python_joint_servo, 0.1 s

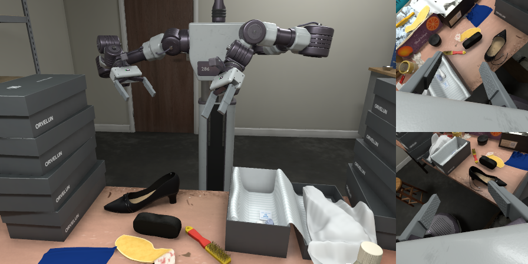R joints -22 67 46 138 -65 11 -97, 403 -288 1061, 57 60 -56, 74 -67 2, 104. L joints 92 24 -83 108 -68 -33 -75, 615 -7 1061, 64 -34 -69, -72 -57 -39, 79. Torso joints 736. Camera 1405 10 1298, -93 -7 -35, -8 100 0
right.servo_j([-0.383, 1.175, 0.802, 2.415, -1.130, 0.185, -1.691])
right.gripper.move(0.104)
left.servo_j([1.612, 0.419, -1.446, 1.887, -1.180, -0.577, -1.304])
left.gripper.move(0.079)
torso.move(0.736)

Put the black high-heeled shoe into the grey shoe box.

left.servo_j([1.588, 0.284, -1.518, 1.813, -1.186, -0.641, -1.398])
